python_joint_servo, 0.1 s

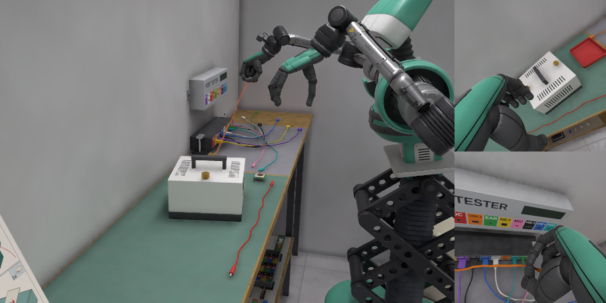R joints 120 71 -93 105 -109 77 -108, 579 -331 237, 12 20 -97, 85 -53 0, 0, tips 18 39 107, 20 52 109, 6 45 63, -10 43 56, -22 42 51. L joints -30 84 85 131 94 -96 36, 373 332 307, 0 0 -100, -100 0 0, 61, tips 15 -9 125, 21 -85 126, 4 -85 125, -12 -86 122, -27 -87 110. Torso joints 192. Base. Camera 328 1497 538, 17 -94 -30, -98 -18 1
right.servo_j([2.102, 1.237, -1.631, 1.834, -1.907, 1.343, -1.892])
right.gripper.move(0.000)
right.move_thumb(0.018, 0.039, 0.107)
right.move_index(0.020, 0.052, 0.109)
right.move_middle(0.006, 0.045, 0.063)
right.move_ring(-0.010, 0.043, 0.056)
right.move_little(-0.022, 0.042, 0.051)
left.servo_j([-0.530, 1.472, 1.490, 2.294, 1.638, -1.676, 0.629])
left.gripper.move(0.061)
left.move_thumb(0.015, -0.009, 0.125)
left.move_index(0.021, -0.085, 0.126)
left.move_middle(0.004, -0.085, 0.125)
left.move_ring(-0.012, -0.086, 0.122)
left.move_little(-0.027, -0.087, 0.110)
torso.move(0.192)
base.move(0.000, 0.000, 0.000)

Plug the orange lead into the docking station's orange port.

right.move_thumb(0.018, 0.047, 0.102)
right.move_index(0.021, 0.043, 0.103)
right.move_ring(-0.010, 0.044, 0.055)
right.move_little(-0.021, 0.042, 0.051)
left.servo_j([-0.530, 1.472, 1.489, 2.294, 1.638, -1.676, 0.628])
left.move_index(0.021, -0.084, 0.126)
left.move_middle(0.004, -0.084, 0.125)
left.move_little(-0.027, -0.087, 0.109)
base.move(-0.002, -0.004, 0.000)
